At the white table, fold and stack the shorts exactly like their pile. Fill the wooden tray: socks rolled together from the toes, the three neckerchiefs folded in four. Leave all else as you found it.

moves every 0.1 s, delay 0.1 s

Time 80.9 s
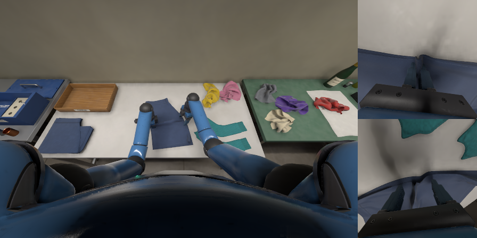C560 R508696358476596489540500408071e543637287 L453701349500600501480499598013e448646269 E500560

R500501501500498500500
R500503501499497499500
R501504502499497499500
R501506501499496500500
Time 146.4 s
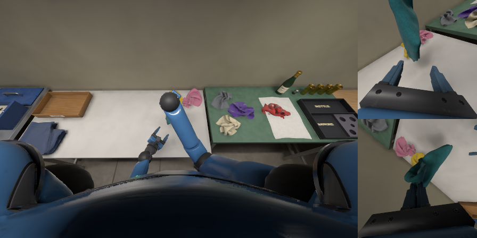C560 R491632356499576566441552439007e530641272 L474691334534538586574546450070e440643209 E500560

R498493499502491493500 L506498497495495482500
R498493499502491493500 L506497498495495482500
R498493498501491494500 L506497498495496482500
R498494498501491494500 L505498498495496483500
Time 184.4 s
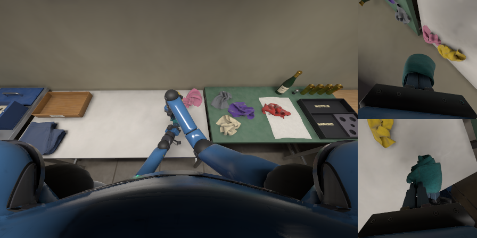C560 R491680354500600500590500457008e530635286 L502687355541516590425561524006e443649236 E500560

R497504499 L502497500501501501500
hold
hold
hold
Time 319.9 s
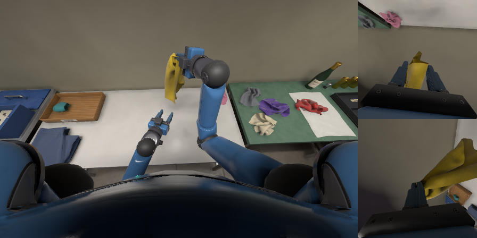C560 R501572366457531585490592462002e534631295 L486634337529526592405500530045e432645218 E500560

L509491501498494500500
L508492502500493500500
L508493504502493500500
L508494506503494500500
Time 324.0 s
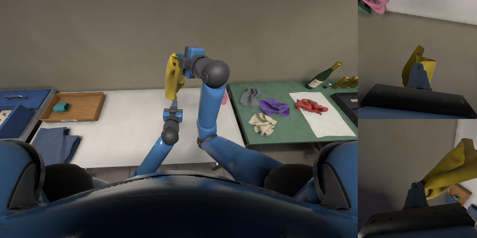C560 R501572366457531585490592462002e534631295 L495631353507521597400500508002e443649239 E500560

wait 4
R503500500500501499500 L496499500500501503500
R506501500 L492499499499502506500
R508501499499502499500 L490499499499503509500
R509502499499503498500 L490498500499503510500
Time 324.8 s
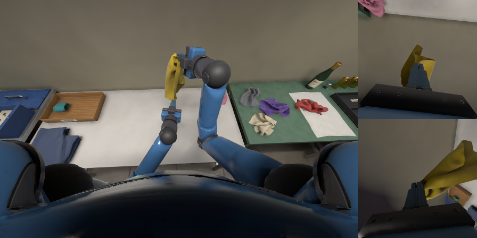C560 R503573366459532586491592461002e535631295 L493631353508523597401492511002e442649238 E500560

R510502499499503498500 L488497500499503511500
R511504499499502498500 L487497500499503512500
R511504499499503497500 L486496500498504512500
R511505499499503497500 L486495500498504513500
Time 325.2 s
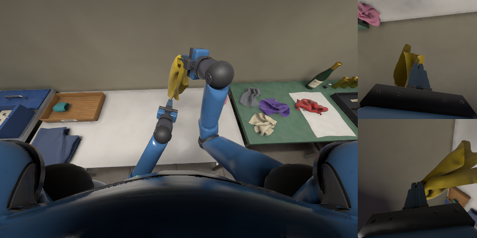C560 R508574366464534587492592461002e536631295 L487629353509526596404475516002e442649236 E500560

R511506498499503498500 L486493500498504514500
R512507498499503497500 L486493501498504514500
R512507498499504497500 L485492501498504515500
R512508498499504497500 L485491501499504516500
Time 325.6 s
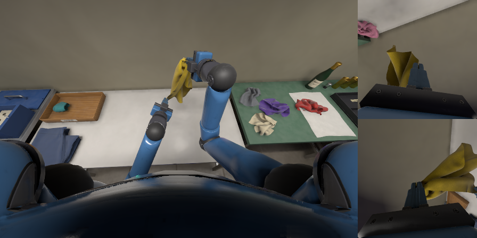C560 R513577365470537588494591460002e537632293 L481627353509531595413456523002e443649237 E500560

R511510498499503497500 L486490501498505516500
R510511498499504497500 L486490502498505516500
R510511497499504497500 L486489502498505516500
R509511497499503497500 L487488502498505516500
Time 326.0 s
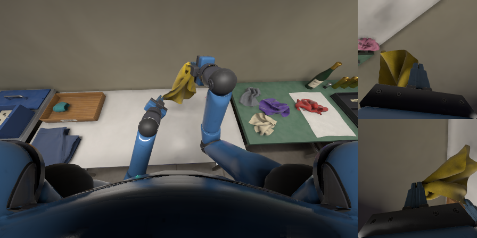C560 R517582364476540589496591458002e539635290 L474622354508536593429437531002e445650240 E500560

R509513497498504497500 L488487502498504516500
R508514497498504497500 L489487502498504516500
R507513497499503497500 L490487502498505516500
R506513497499503497500 L491486502498505515500
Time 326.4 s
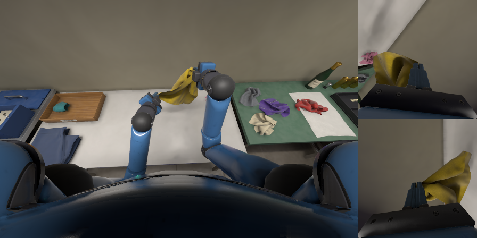C560 R521588363483542589498590457002e540638285 L469617355506540591448423537002e448649247 E500560

R504514496499504497500 L492486502498504515500
R504514496499504497500 L493486503498504515500
R503513496499503497500 L494486503498504514500
R502512497499503497500 L495487503498504513500
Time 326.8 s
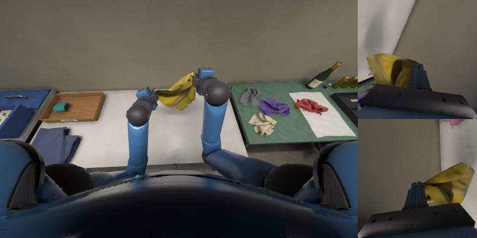C560 R523594361490544589500589455002e541641279 L466611356503544590469415543002e451648257 E500560

R501512497499503498500 L496488502499504512500
R501512497499503498500 L496488502499503512500
R501511497499502498500 L497489502498503511500
R500510497499502498500 L498490502498503510500
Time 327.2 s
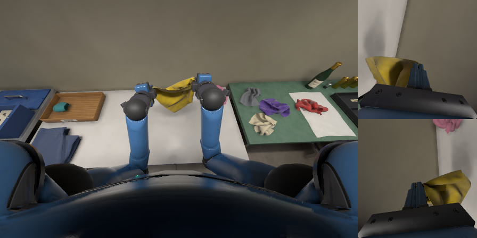C560 R523599360495546589501589454002e541643274 L465606357499546589487412546002e453647265 E500560

R500509498 L498491502499503509500
R499507498500502499500 L499492502499502508500
hold
R500501499 L500498500500501501500
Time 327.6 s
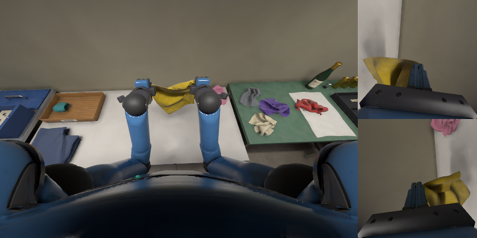C560 R523602359498547588501588453002e541644271 L464603358497547588498412547002e455645270 E500560

hold
L500500499
hold
hold
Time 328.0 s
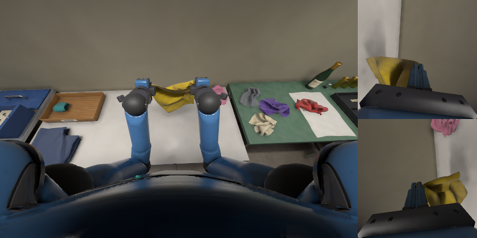C560 R523602359498547588501588453002e541644271 L464603357498547588498412547002e455645270 E500560

hold
hold
hold
hold
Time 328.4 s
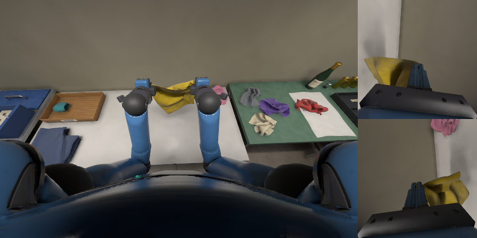C560 R523602359498547588501588453002e541644271 L464603357498547588498412547002e455645270 E500560

hold
hold
hold
hold
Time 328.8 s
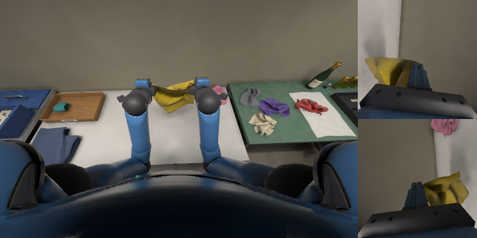C560 R523602359498547588501588453002e541644271 L464603357498547588498412547002e455645270 E500560

hold
hold
hold
R500500500500500500507
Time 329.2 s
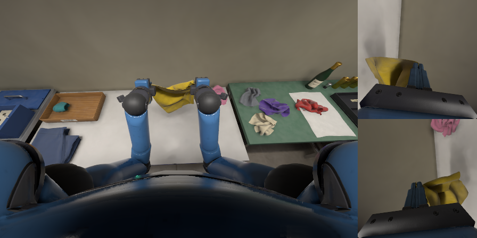C560 R523602359498547588501588453002e541644271 L464603357498547588498412547002e455645270 E500560

hold
hold
hold
hold
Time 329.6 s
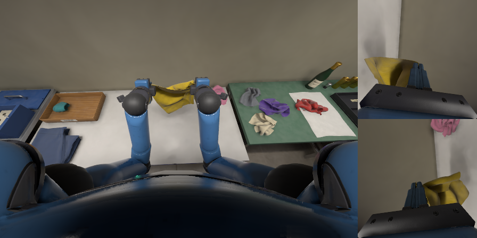C560 R523602359498547588501588453009e541644271 L464603357498547588498412547002e455645270 E500560

hold
R500500500500500500511
hold
hold
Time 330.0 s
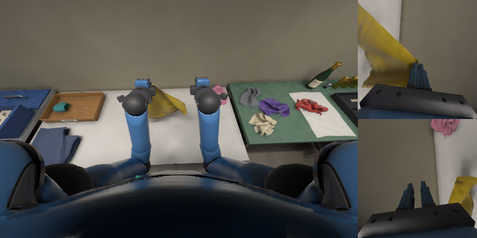C560 R523602359498547588501588453020e541644271 L464603357498547588498412547002e455645270 E500560

hold
R500499499500500500510
hold
hold
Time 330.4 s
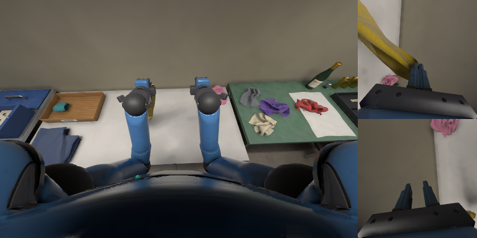C560 R523602359498547588501588453030e541644271 L464603357498547588498412547002e455645270 E500560

hold
R503500501500500500506
R508501502
R515502503500500500507
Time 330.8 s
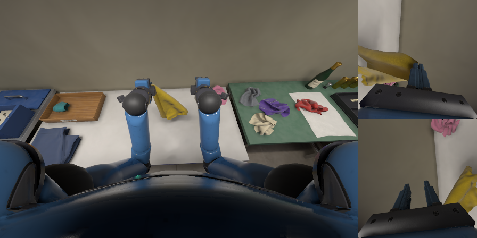C560 R525603360498547588501588453036e542644271 L464603357498547588498412547002e455645270 E500560

R521503504
R522504504500500500507 L501498502501501500500
R519505503 L502495504502502500500
R514507502500501503500 L504491508502503499500
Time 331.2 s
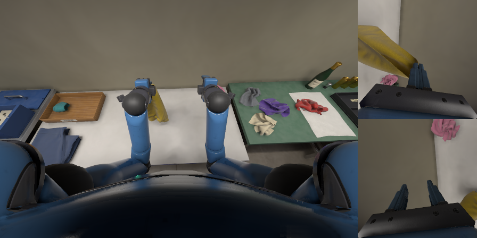C560 R533604361497547588501588453050e546645270 L465602358499546589499411546002e454645270 E500560

R508508501500502508500 L505487512502503499500
R504512499499503511500 L507484513502503499500
R503516498499503513500 L508483512503503498500
R503518498499503513500 L509483509503503498500
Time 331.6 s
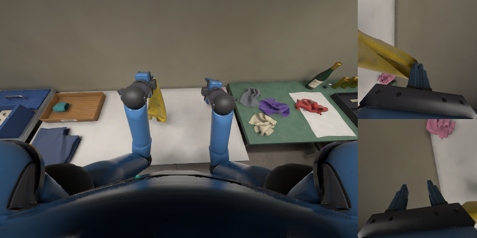C560 R536610361494547588486587453050e550647264 L468595364504543590499410543002e456642278 E500560

R503520498499503513500 L510482507503504498500
R502522497499503513500 L511482505502504497500
R502523496500503513500 L511481505502504497500
R501523497500502512500 L512479505503504497500
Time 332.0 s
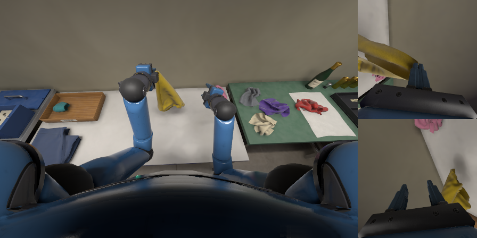C560 R537619360488546588467582453050e553649253 L472587367511540591498408540002e458639285 E500560

R501522497499502512500 L513478505503504497500
R501520496499503513500 L514479505503504497500
R501519496499503513500 L514479505502504497500
R500516495499502513500 L513480504502504497500
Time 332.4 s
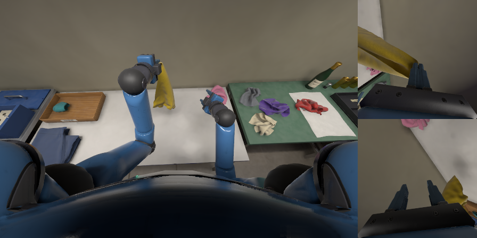C560 R537628359483545588450573453050e554650243 L478578369518536592496407537002e461634293 E500560

R499514494498501514500 L513481503503505497500
R497513492498501515500 L511483502503505497500
R496513490497501516500 L509485502503504497500
R495513488497501516500 L507488502503504497500
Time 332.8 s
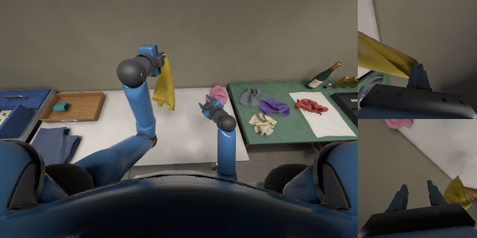C560 R536635355475543587434558452050e555649235 L483571370526531592494406533002e462630297 E500560

R493512487498500516500 L505493501503504497500
R492512487498500516500 L502496500502503498500
R492511486497501516500
R492511486497501515500
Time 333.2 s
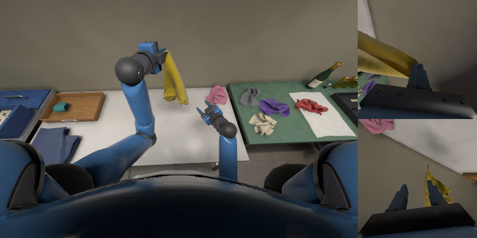C560 R533640350466539586421538451050e555648226 L484569371530528591492405531002e461630298 E500560

R493510487497500515500
R493508489498500516500
R494507490498500516500
R495506492497500516500
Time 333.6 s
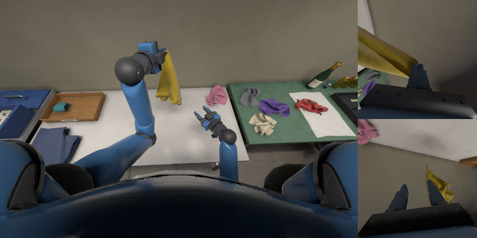C560 R530644345457533584415516451050e554646218 L484569371530528591492405531002e461630298 E500560

R497503495497500515500
R498501497498501512500
hold
hold
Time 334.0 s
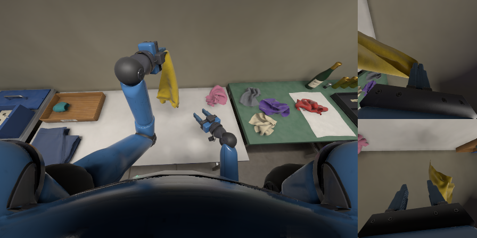C560 R529645343453528584413500451050e553645216 L484569371530528591492405531002e461630298 E500560

hold
hold
hold
hold
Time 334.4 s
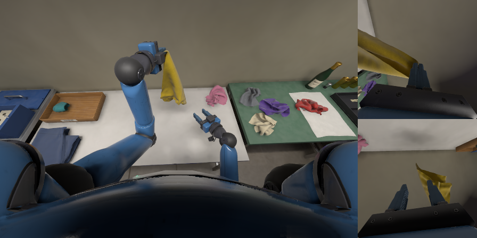C560 R529645343453528584413500451050e553645216 L484569371530528591492405531002e461630298 E500560

hold
hold
hold
hold
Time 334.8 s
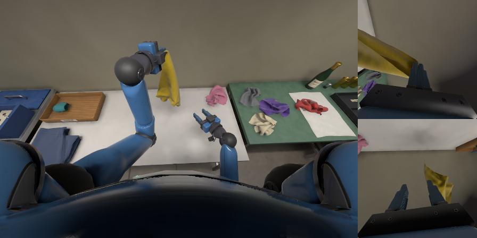C560 R529645343453528584413500451050e553645216 L484569371530528591492405531002e461630298 E500560

hold
hold
hold
hold
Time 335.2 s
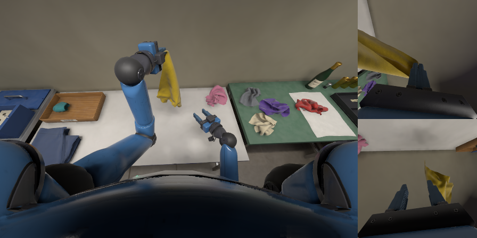C560 R529645343453528584413500451050e553645216 L484569371530528591492405531002e461630298 E500560

hold
hold
hold
hold
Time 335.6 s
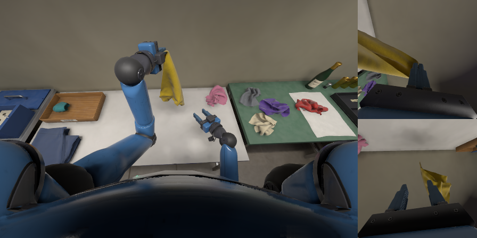C560 R529645343453528584413500451050e553645216 L484569371530528591492405531002e461630298 E500560

hold
hold
hold
hold
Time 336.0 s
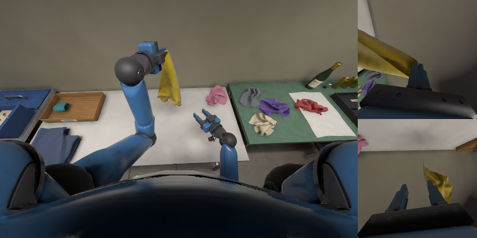C560 R529645343453528584413500451050e553645216 L484569371530528591492405531002e461630298 E500560

hold
hold
hold
hold
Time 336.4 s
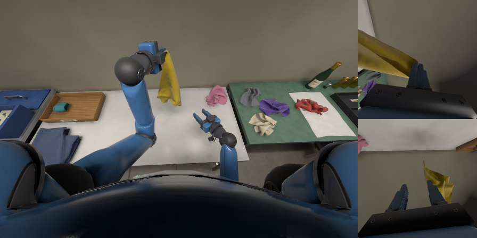C560 R529645343453528584413500451050e553645216 L484569371530528591492405531002e461630298 E500560

hold
hold
hold
hold
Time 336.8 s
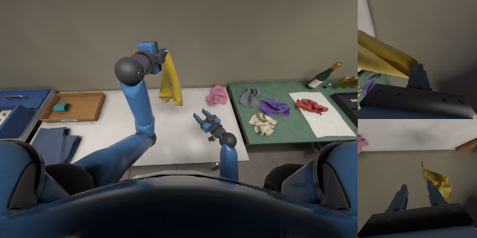C560 R529645343453528584413500451050e553645216 L484569371530528591492405531002e461630298 E500560

hold
hold
hold
hold
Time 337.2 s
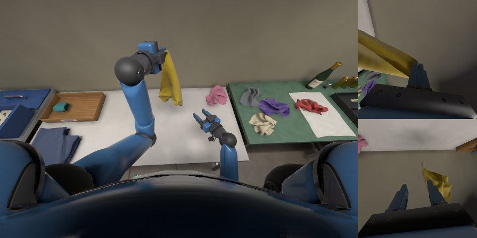C560 R529645343453528584413500451050e553645216 L484569371530528591492405531002e461630298 E500560

hold
hold
hold
hold
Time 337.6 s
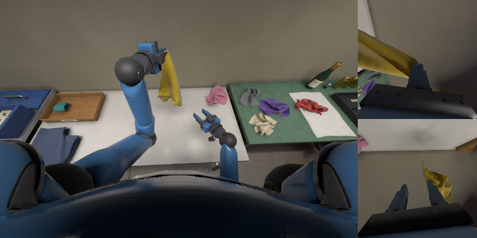C560 R529645343453528584413500451050e553645216 L484569371530528591492405531002e461630298 E500560

hold
hold
hold
hold
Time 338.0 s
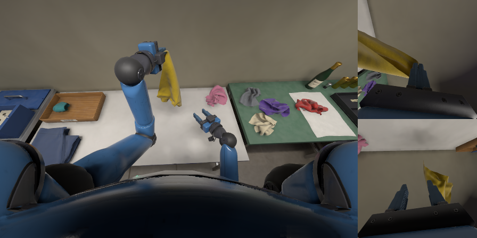C560 R529645343453528584413500451050e553645216 L484569371530528591492405531002e461630298 E500560

hold
hold
hold
hold
hold
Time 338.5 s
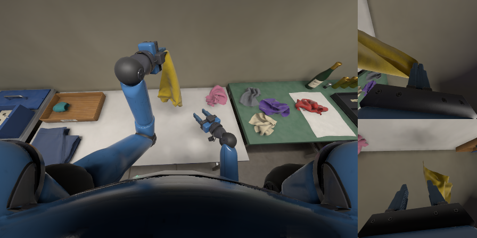C560 R529645343453528584413500451050e553645216 L484569371530528591492405531002e461630298 E500560

hold
hold
hold
hold
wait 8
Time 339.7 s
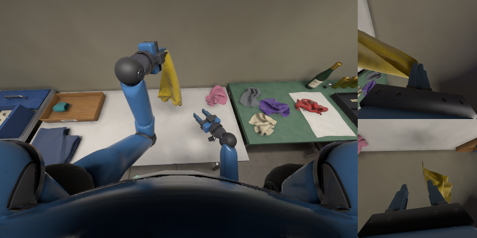C560 R529645343453528584413500451050e553645216 L484569371530528591492405531002e461630298 E500560

hold
hold
hold
hold
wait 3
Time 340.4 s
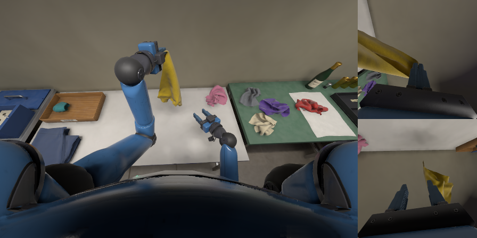C560 R529645343453528584413500451050e553645216 L484569371530528591492405531002e461630298 E500560

hold
hold
hold
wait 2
R500501500500499500500 L501501500498497496500
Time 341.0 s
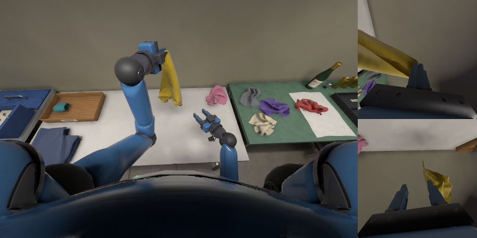C560 R529645343453528584413500451050e553645216 L484569371530528591492405531002e461630298 E500560

R500502500500497500500 L501503499496495492500
R500503500500497500500 L501505499496494490500
R499504500500498500500 L501505499496494490500
R499504501500498500500 L501505499496494490500
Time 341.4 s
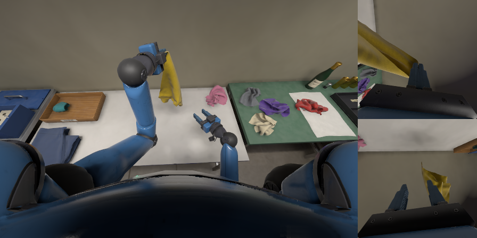C560 R529646343450528582414500448050e552646217 L485570370527529592479409535002e463630297 E500560

R500504501499497500500 L501506499496493491500
R500504500499497500500 L501506499496493491500
R500505500500498500500 L501506499496494490500
R499505500500498500500 L501507498495494490500
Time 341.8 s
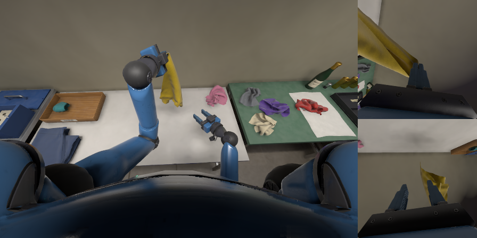C560 R529648343447528580416500445050e552646218 L485573370522531592463415538002e465631295 E500560

R499505501500498500500 L501508498495494490500
R500505501500497499500 L502508499496494491500
R500506501500497499500 L501508499496494491500
R500506501500498500500 L501508498496494490500
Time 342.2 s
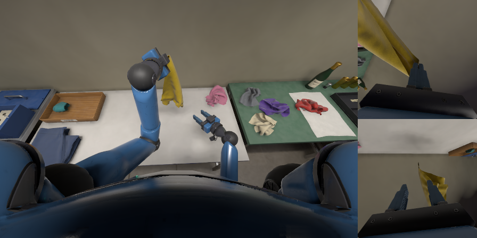C560 R529651344444529578419501441050e551647220 L486577369518535592446426539002e466632293 E500560

R499506500499498500500 L501508498496494490500
R499506500499497500500 L502508499495494491500
R500506501 L501508499495494491500
R500506501500498500500 L502509499496494490500
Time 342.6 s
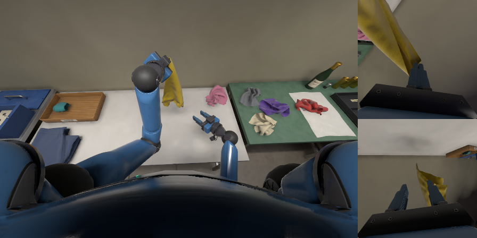C560 R529654344441529576421500439050e551647222 L486581369515539591432437538002e467633291 E500560

R499505501500497499500 L502509498496494490500
R499505501500497499500 L501508498496494491500
R500506501500498500500 L501508499495494491500
R500506500500498500500 L501508499495493490500
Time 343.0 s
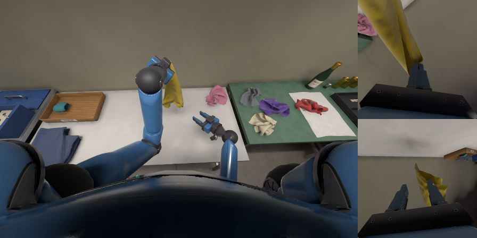C560 R528656345439530573423501436050e551647223 L487585368512543589420451535002e468634290 E500560

R500506500499498500500 L501508498496493490500
R500505501499498500500 L502508498496494491500
R499505501500497500500 L501507499496494491500
R499505500500497500500 L501507499496494490500
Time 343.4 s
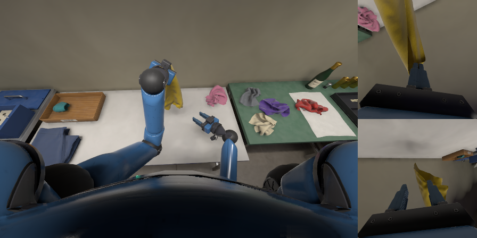C560 R528658345437530571425500434050e551648225 L487588368510547588412463530002e468634289 E500560

R500505501500498499500 L501507499495494490500
R500505501500498499500 L501507499495494491500
R499504500500497500500 L501506499496494491500
R499504500500497500500 L501505499496494490500
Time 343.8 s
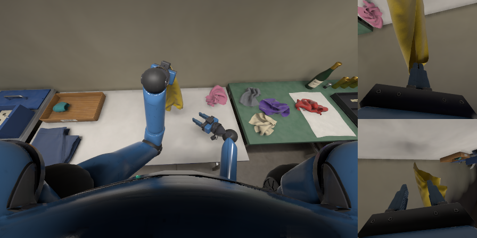C560 R528661345434530568428501430050e551648227 L488591367509551585405480522002e469634288 E500560

R500504500499498500500 L501505499496494490500
R500503500499498500500 L500505499496494490500
R500502501500498500500 L500504499496494491500
L500502499497496495500
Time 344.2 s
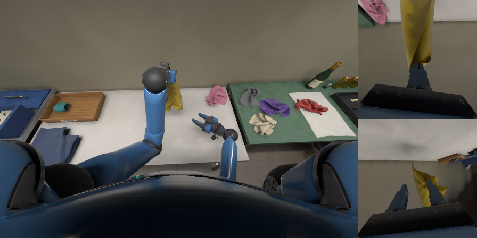C560 R528662346431531566431500428050e551648229 L488594367509555583401496514002e469634289 E500560

hold
hold
L500499500
hold
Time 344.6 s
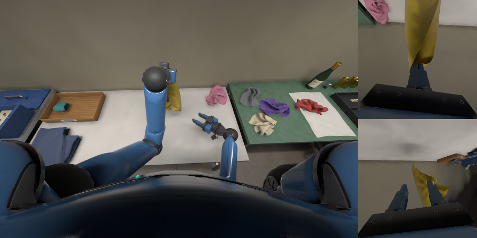C560 R528662346431531566431500428050e551648229 L488594367509556582401497513002e469634289 E500560

hold
hold
hold
hold
